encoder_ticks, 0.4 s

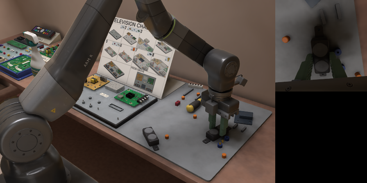R joints 18 52 78 0 49 -6, 563 -235 737, 0 0 -100, -21 -98 0, 32. Torso joints 350. Base. Camera -167 -620 1355, 61 61 -50, 68 -73 -7
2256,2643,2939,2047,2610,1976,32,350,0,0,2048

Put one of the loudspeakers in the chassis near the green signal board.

2232,2588,2974,2048,2631,2035,26,351,0,0,2048
